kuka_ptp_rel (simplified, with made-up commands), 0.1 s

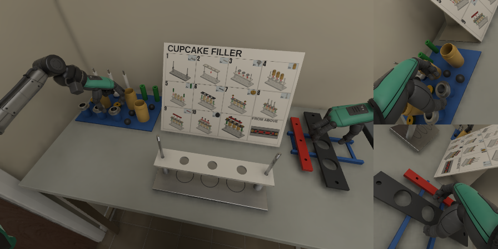R joints 77 48 -82 45 123 -81 -99, 549 -357 849, -1 0 -100, 2 100 0, 64, tips 15 7 125, 24 86 126, 6 86 125, -10 40 66, -22 39 59. L joints 33 53 -17 81 75 -68 -35, 554 381 880, 1 0 -100, -81 59 0, 52, tips 15 -13 124, 24 -80 125, 6 -80 125, -10 -40 66, -21 -39 60. Torso joints 269. Base. Head 11 43. Camera 124 15 1320, 65 14 -75, 19 -98 -2

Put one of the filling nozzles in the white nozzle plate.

R: PTP_REL {A1 -0.01, A2 -0.02, A3 0.00, A4 -0.05, A5 0.01, A6 -0.02, A7 -0.03}
R: GRIP(63.7)
L: PTP_REL {A1 -0.37, A2 -0.23, A3 -0.04, A4 -0.38, A5 -0.06, A6 0.49, A7 -0.45}
L: GRIP(52.2)
